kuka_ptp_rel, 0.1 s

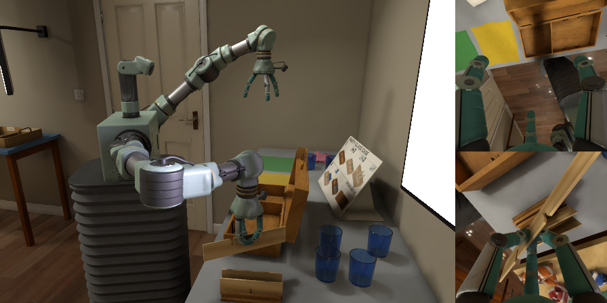R joints 108 71 -112 118 -118 100 -89, 400 -381 139, 0 0 -100, 24 -97 0, 0, tips 0 -9 146, 5 5 145, -5 5 145. L joints 134 4 -128 31 -101 148 -128, 559 142 507, 0 0 -100, 0 -100 0, 142, tips 0 82 147, 71 -41 147, -71 -41 147. Torso joints 373. Base. Camera 260 -1186 670, 10 95 -29, 99 -11 -1

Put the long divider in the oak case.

R: PTP_REL {A1 0.19, A2 0.01, A3 -0.16, A4 0.30, A5 0.06, A6 -0.05, A7 -2.72}
R: GRIP(34.1)
